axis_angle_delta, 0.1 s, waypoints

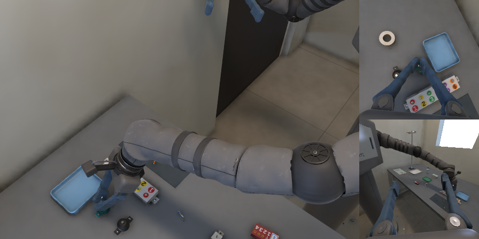R 394 -250 317, 4 100 -7, 97 -3 23, 124. L 789 86 38, 52 7 -85, 14 -99 1, 4. Camera 653 503 831, -10 -63 -77, -99 16 -1

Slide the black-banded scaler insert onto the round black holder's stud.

right position: 0.0 0.0 0.0
left position: 0.0 0.1 0.0; rotation: 0.05 -0.01 1.00 10.0; gripper: 0.0
